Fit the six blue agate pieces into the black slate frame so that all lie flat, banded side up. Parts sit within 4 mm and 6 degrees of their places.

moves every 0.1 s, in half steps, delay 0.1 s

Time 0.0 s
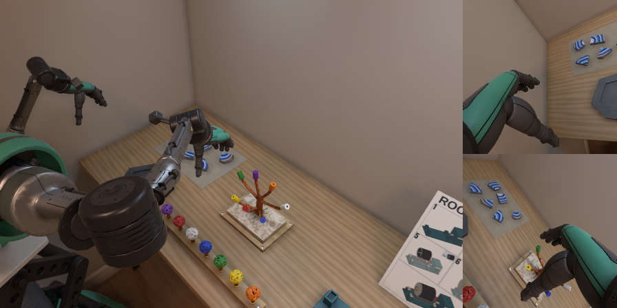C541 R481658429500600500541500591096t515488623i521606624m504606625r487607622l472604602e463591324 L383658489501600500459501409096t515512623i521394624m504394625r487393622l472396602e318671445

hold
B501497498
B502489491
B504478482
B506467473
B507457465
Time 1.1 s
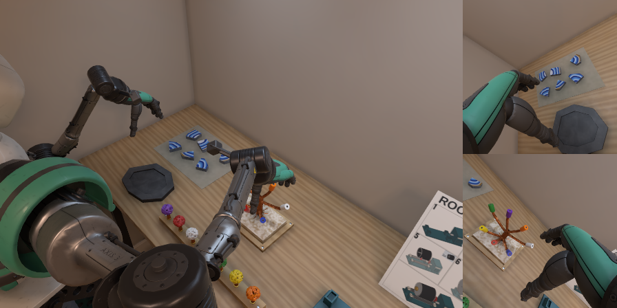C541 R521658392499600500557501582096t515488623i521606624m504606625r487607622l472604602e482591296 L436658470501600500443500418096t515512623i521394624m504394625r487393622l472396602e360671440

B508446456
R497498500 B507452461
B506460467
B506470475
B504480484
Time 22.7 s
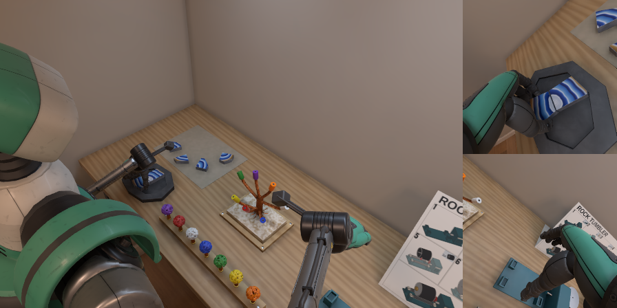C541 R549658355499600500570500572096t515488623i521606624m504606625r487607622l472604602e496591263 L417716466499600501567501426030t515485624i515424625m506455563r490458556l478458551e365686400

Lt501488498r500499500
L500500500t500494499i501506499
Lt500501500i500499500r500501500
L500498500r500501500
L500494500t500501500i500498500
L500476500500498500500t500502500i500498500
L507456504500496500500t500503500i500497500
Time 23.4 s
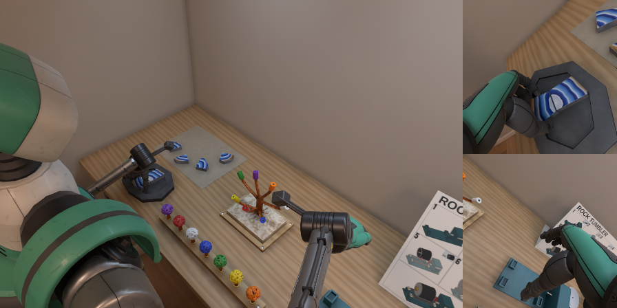C541 R549658355499600500570500572096t515488623i521606624m504606625r487607622l472604602e496591263 L417716466500600501567501426033t515487624i515422625m506455563r490458556l478458551e365686400

L543454521500490500500t500507500i500492500m500501505r500502502l500501501
L586466539498484499500t500504500i500493500m500501506r500501506l500502505e617494534
L617482550498482499500m500500507r500501506l500501504e643480540
L628494554500482500500m500500506l501501506e636462552
L629500557502480501500m500500505r500500502e621444571
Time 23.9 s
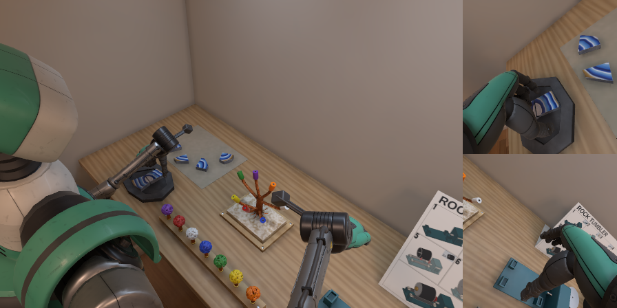C541 R549658355499600500570500572096t515488623i521606624m504606625r487607622l472604602e496591263 L435707474500600500575500434042t515492624i515414625m506456570r490460562l478460555e385684407

L625500555501480498500r500500502l501501504e606428583
L610502551501482498500m500500502r500500502l500500502e589422582
L595506544501486498500r500500502e577414573
L578514537499488497500r500500502e569410557
L555524528499490497500e556420540
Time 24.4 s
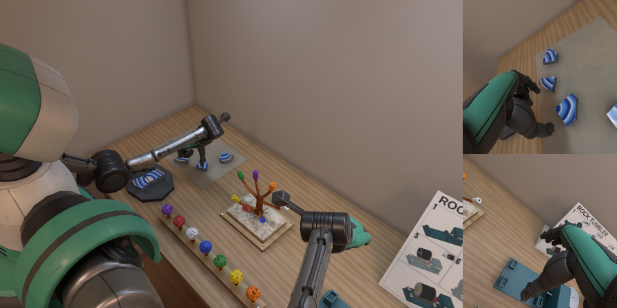C541 R549658355499600500570500572096t515488623i521606624m504606625r487607622l472604602e496591263 L462708485499600500583501445042t515492624i515414625m506456574r490460565l479461559e412666426

L530530516499492497500e538442522
L509520508
L502506504
hold
L500500500
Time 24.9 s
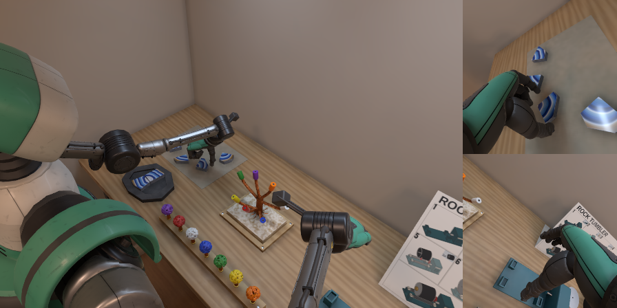C541 R549658355499600500570500572096t515488623i521606624m504606625r487607622l472604602e496591263 L470713489500600500586500449042t515492624i515414625m506456574r490460566l479461559e420653432

L500504500t500496500i500504500
L500516500t500495500
L499524497500502500500i500505500e501496505
L499526497t500496500i500505500e500494507
L497522501t500497500i500505500e501494505
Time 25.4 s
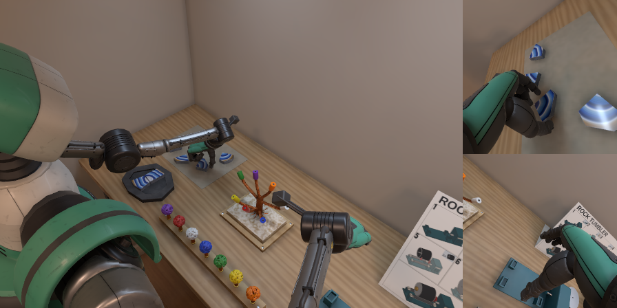C541 R549658355499600500570500572096t515488623i521606624m504606625r487607622l472604602e496591263 L471716489500600500586500448035t515488624i515419625m506456574r490460566l479461559e421652432

Lt500497500i500505500e503496502
Lt500496500i500506500
Lt500496500i500506500
Lt500496500i500506500
Lt501500500i500501500
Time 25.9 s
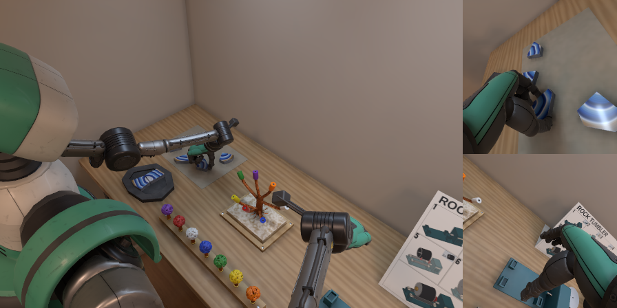C541 R549658355499600500570500572096t515488623i521606624m504606625r487607622l472604602e496591263 L471718489500600500586500448026t515483624i515426626m506456574r490460566l479461559e421651432

Lt501496499i501505499
Lt500491499i501509498m500500497r500500497l500500498
Lt500488498i501512497
Li501511498m500500497r500500497l501500497
L500492500t501488498i502512498m500500497r500500497
L500476500m500500497r500500497l501499498
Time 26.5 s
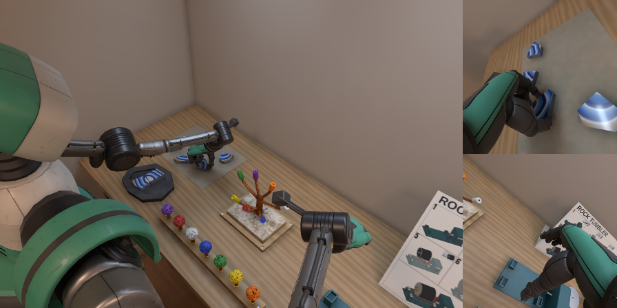C541 R549658355499600500570500572096t515488623i521606624m504606625r487607622l472604602e496591263 L471718489500600500586500448024t515482624i515429625m507456571r490460563l479461557e421651432

L497464498500508500500m500500497r500500497l500500498e468524516
L485464489500524500500e435552520
L474472480499540502500m500500497r500500497l500500498
L467476474499548502500
L458484466500558500500m500500497r500499498l500499498
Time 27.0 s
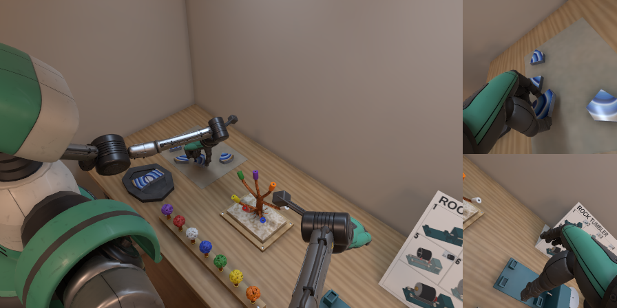C541 R549658355499600500570501572096t515488623i521606624m504606625r487607622l472604602e496591263 L468711487500600500577500436024t515482624i516429625m507456567r491460559l479460554e410660435

L445492456500568500500
L436496451500578500500m500499498r499499499l500499498
L433498449500582500500
L431498448498584499500
L431498448498584499500t502488498r500499499l500499499
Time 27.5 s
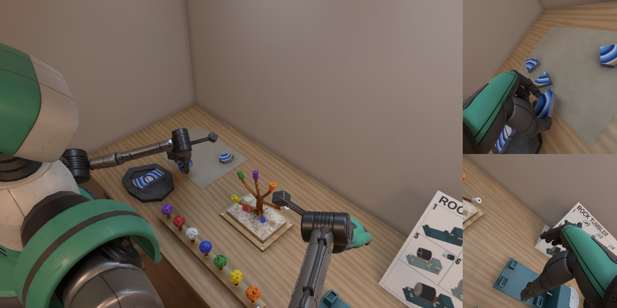C541 R549658355499600500570500572096t515488623i521606624m504606625r487607622l472604602e496591263 L454709477500600501526501403025t515482624i516429625m507455563r490459557l478459551e376672437

L431496448498584499500
L433498449498584499500
L433498452498580499500m500500499r500498499
L439498455498576499500e386378528
L451502464498562499500
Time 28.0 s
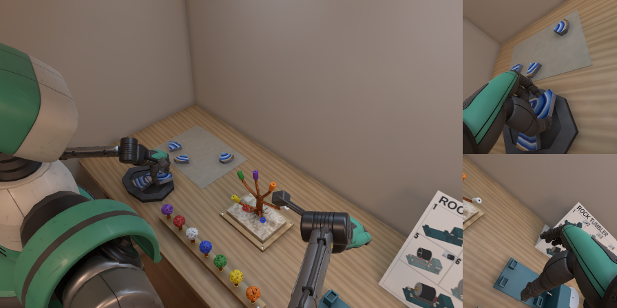C541 R549658355499600500570500572096t515488623i521606624m504606625r487607622l472604602e496591263 L436709464500600501453501412025t516482624i516428625m507455563r490458556l478458551e337659440

L468506476498542499500
L484506488497522498500
hold
hold
hold
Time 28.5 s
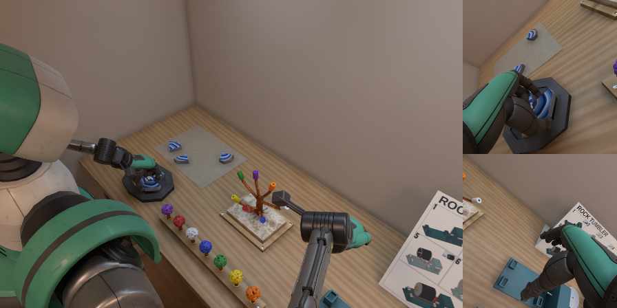C541 R549658355499600500570500572096t515488623i521606624m504606625r487607622l472604602e496591263 L428710458501600500426501432025t516482624i516428625m507455562r490457555l478458550e326640444

hold
hold
L501498503
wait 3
L498500503500498500500
L495504504499494502500
